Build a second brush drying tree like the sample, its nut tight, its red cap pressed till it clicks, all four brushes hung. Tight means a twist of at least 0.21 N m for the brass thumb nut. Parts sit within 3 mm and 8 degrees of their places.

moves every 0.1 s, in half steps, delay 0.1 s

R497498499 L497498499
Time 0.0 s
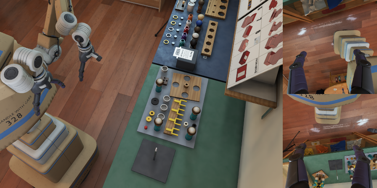C558 R418705372500600500550500587126t500426646i500574647e367663339 L445738437500600500450500413126t500575646i500426647e416663488

hold
L499496503497494499500
L503494505494486499500
L508494509492480498500e494510521
L512494514487472499500e490516528
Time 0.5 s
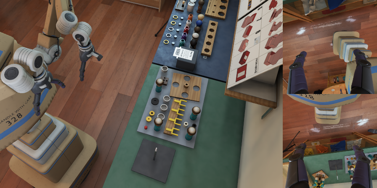C558 R418705372500600500550500587126t500426646i500574647e367663339 L446737439500600496458497409126t500575646i500426647e416664491

L517494518484464501500e488522537
L519496521481458503500e490530543
R496498498 L520498523477452505500e490538550
L520502523474446508500e489548553
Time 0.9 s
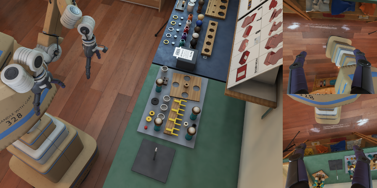C558 R418705372500600500550500587126t500426646i500574647e367663339 L450737442501599483484484403126t500575646i500426647e413671501

L522508522472444512500e493556555
L520514520469442518500e499566553
L520520513468442524500e504574550
L519528504468444528500e512578540
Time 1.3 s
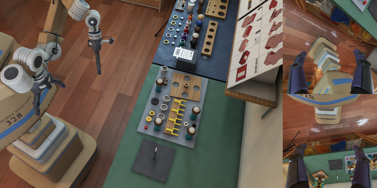C558 R418705372500600500550500587126t500426646i500574647e367663339 L456740447502591458535460415126t500575646i500426647e412686513

L517536493470444534500e520584534
L514540481472450540500e531586525
L511544469475456545500e542586513
L507544457482462548500e552578499
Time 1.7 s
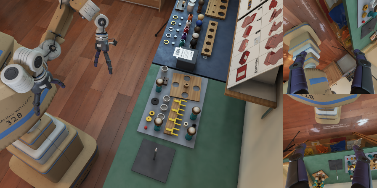C558 R418705372500600500550500587126t500426646i500574647e367663339 L459748444497580440571460442126t500575646i500426647e418705519

L503544443487466549500e559572487
L499544433494470549500e567564475
L495540431503476548500e571548463
L490538430511480546500e571534455
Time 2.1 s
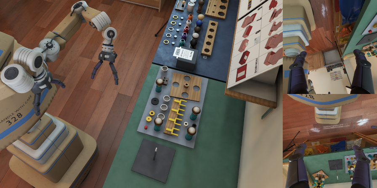C558 R418705372500600500550500587126t500426646i500574647e367663339 L460758431484571432593488465126t500575646i500426647e433718514

Re502502503 L487536434517482539500e568516448
L489532440525482534500e565500443
L493530454532480527500e558482442
L497530463538478521500e553470439
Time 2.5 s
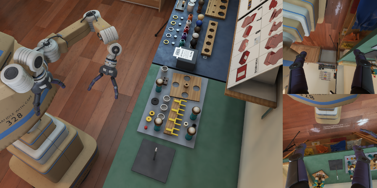C558 R418705372500600500550500586126t500426646i500574647e366663339 L458767417471574439596520479126t500575646i500426647e447719502

L505524478539478512500e542456441
L512520492542476506500e533446442
L519516504540472500500e522444450
L528510513540470495500e516444451
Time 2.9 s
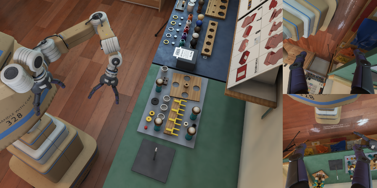C558 R418705372500600500550500587126t500426646i500574647e366663339 L461773414473587459595532505126t500575646i500426647e455708490

L534502523538468489500e507440457
L539496530534468487500e500438460
L538490532529470486500e494444466
L537486533526472485500e493452471
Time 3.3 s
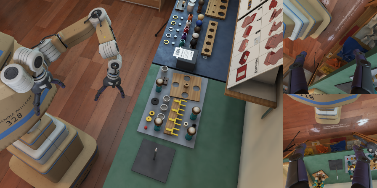C558 R418705372500600500550500587126t500426646i500574647e366663339 L470774420487597479592520535126t500575646i500426647e455695482

L533484531523474485500e491456475
L528484527517478486500e491466479
L522484522512484489500e493476486
L515486516509488492500e494482487
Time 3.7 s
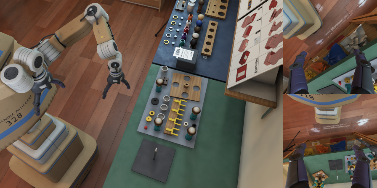C558 R418705372500600500550500587126t500426646i500574647e366663339 L477771427499600492585505553126t500575646i500426647e453688478

L506490508506494494500e497490492
L499494503e501496494
hold
L497498499
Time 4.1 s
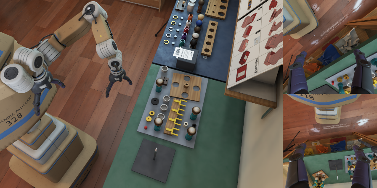C558 R418705372500600500550500587126t500426646i500574647e366663339 L479770429503600496582500557126t500575646i500426647e452686478

hold
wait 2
L494496499
L494494499
hold
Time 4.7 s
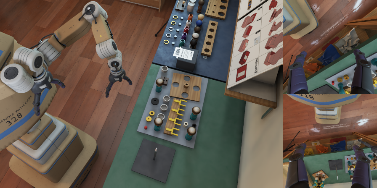C558 R418705372500600500550500587126t500426646i500574647e366663339 L479770429503600496583500556126t500575646i500426647e452686478

hold
hold
R496496501 L497494499
R496490501 L497488499
R494482499e515496497 L497480499e508502502
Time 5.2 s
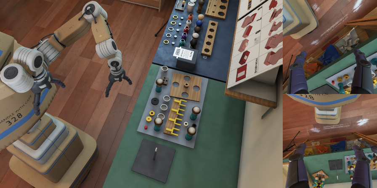C558 R418704373500600500550500587126t500426646i500574647e366663339 L479769429503600496583500556126t500575646i500426647e452686478

R496474498e513484498 L496472501e511498502
R497466499e504470502 L497464499e510486501
R494458499e502464503 L497456499e506478498
R494450499e502462503 L496448501e506472498
